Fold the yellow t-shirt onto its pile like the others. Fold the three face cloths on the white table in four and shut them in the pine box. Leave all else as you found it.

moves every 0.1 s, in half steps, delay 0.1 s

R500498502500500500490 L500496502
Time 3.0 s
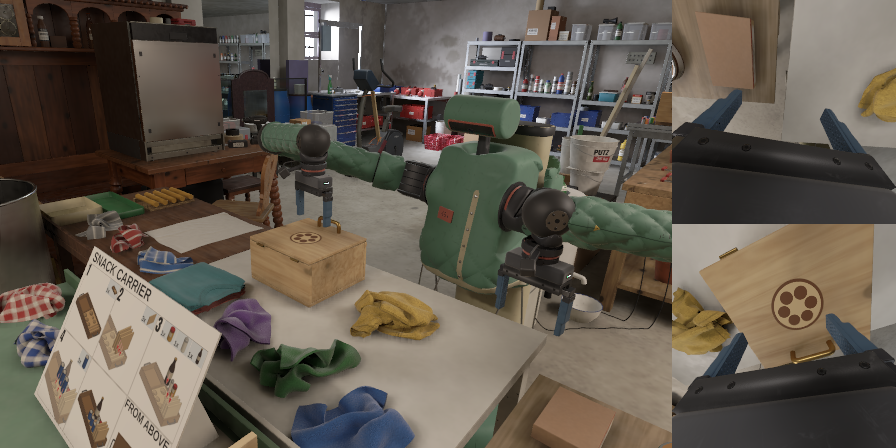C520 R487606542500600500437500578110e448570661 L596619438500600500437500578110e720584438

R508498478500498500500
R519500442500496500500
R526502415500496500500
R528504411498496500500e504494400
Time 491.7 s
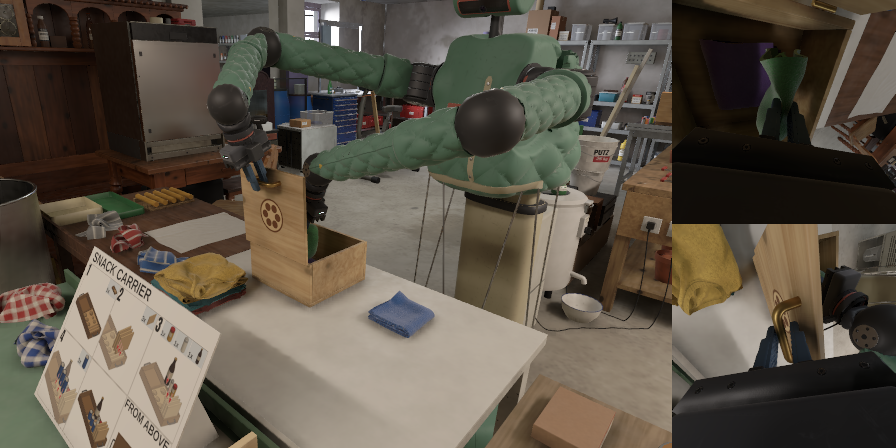C520 R456577520526592528564462567018e448492628 L477620552473593526440463570010e570524450

L516520490
L516522490e504516498
L516522490498500500500e502516500
L514520490e502518500
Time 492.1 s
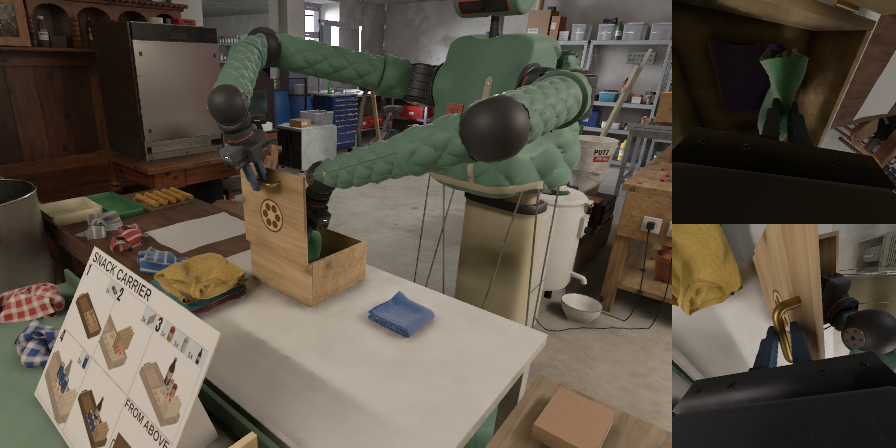C520 R456577520526592528564462567018e448492628 L479626550473593526440463570010e572527449

L514520490498500498500
L514518490
L510510494
hold
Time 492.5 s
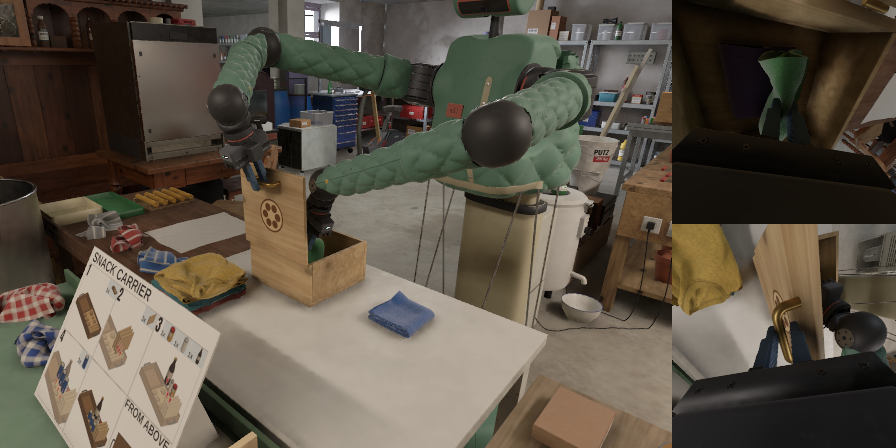C520 R456577520526592528564462567018e448492628 L481630548474593525439464571010e573529448

L504498500
hold
L504498500
L508508496498498498500
L514520490496496494500
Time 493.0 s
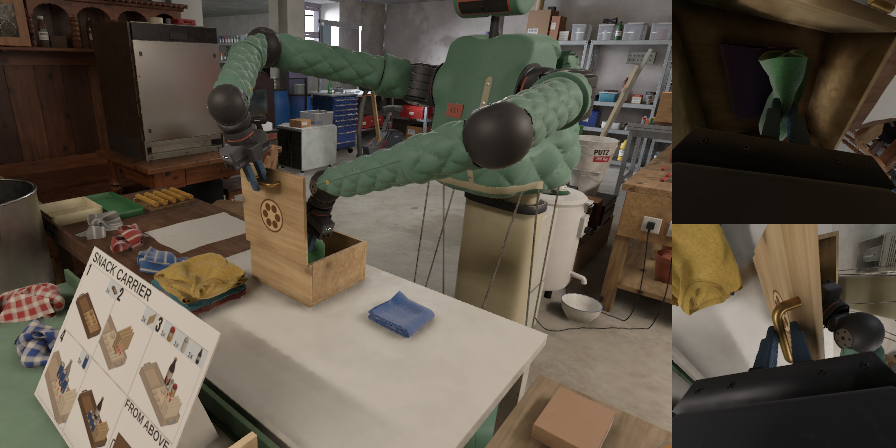C520 R456577520526592528564462567018e448492628 L482631547474593524439465571010e574529448

L518524488494496492500
L518522486494496492500
L520520484492496488500e488504510
L522516484490496488500e484498512
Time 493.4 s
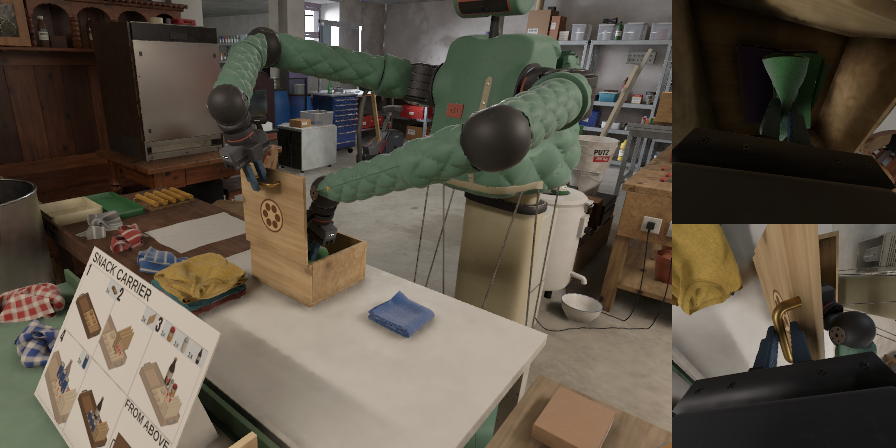C520 R456577520526592528564462567018e448492628 L485637544479596520434472570010e573531448

L514506490492498492500e488496508
hold
L502494500
hold
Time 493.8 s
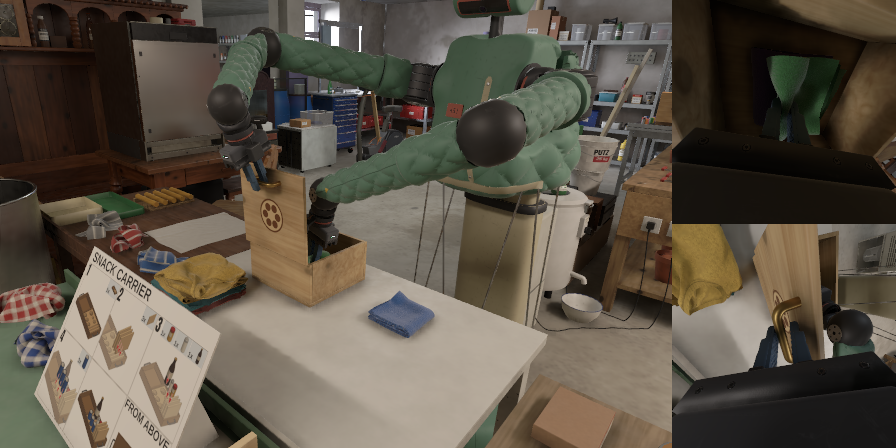C520 R456577520526592528564462567018e448492628 L487638542484598515432478570010e571529449

L504498500500498500540
L504496500500498500540
L504494500500500500537
L504492500
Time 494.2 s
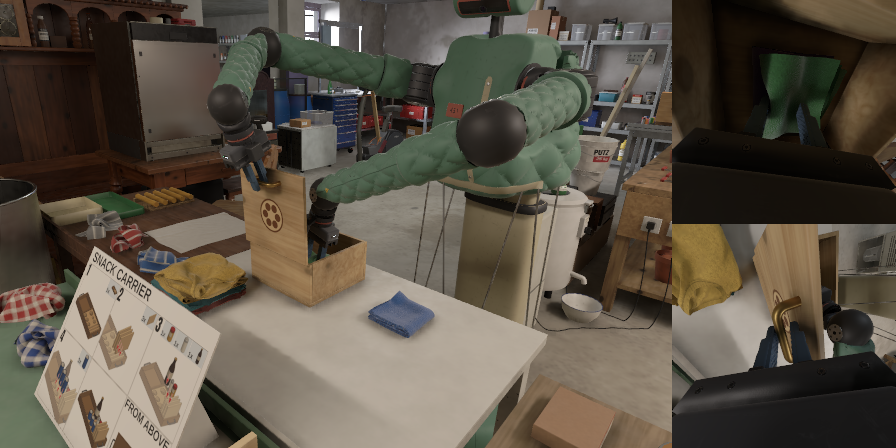C520 R456577520526592528564462567018e448492628 L487638542484598515432478570049e572529449

L504490500
L504486498
L504484498
L504488498
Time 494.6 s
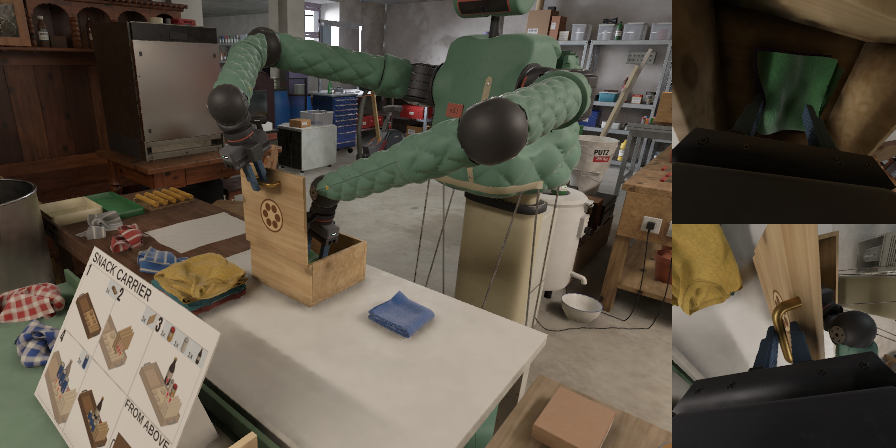C520 R456577520526592528564462567018e448492628 L487636542484598515432478570054e572528449

L504494500
hold
hold
L504480498
L506460496500498498500
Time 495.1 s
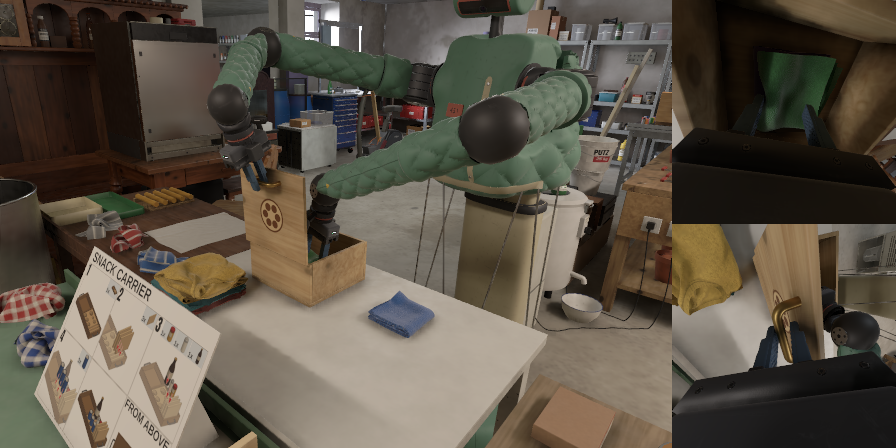C520 R456577520526592528564462567018e448492628 L488635542484598515432478570054e572527449

L508452496e502476498
L508450498500498498500
L506448498498496500500
L506446498500496500500
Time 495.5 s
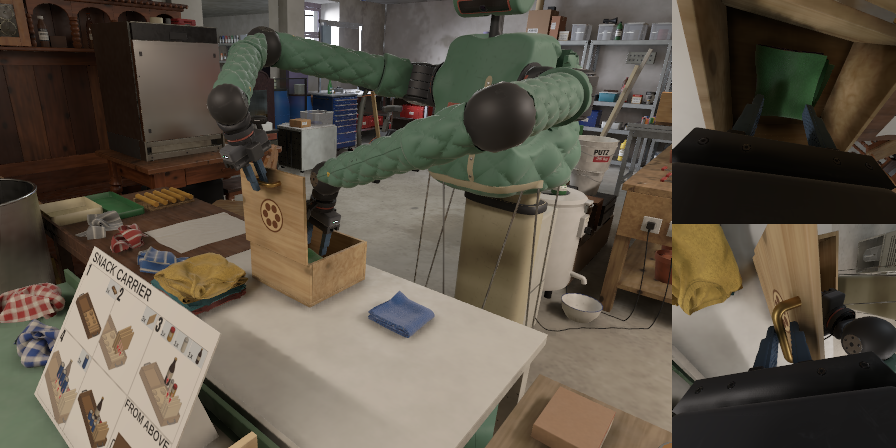C520 R456577520526592528564462567018e448492628 L488626541485598515431479569054e574521447

L506442498502496498500e508474496
Re502512484 L506448498500496498500
L504466498e502490498
L502484500
